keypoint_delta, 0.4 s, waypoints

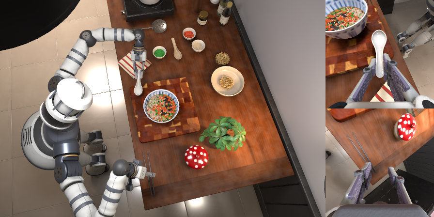R -45 1196 114, 42 91 0, 87 -40 -28, 44. L -111 1281 684, -2 77 -64, -100 1 5, 16. Camera 1382, 2 94 35, 100 -2 0

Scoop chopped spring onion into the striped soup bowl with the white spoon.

R500500500 L477443545557518521525516532
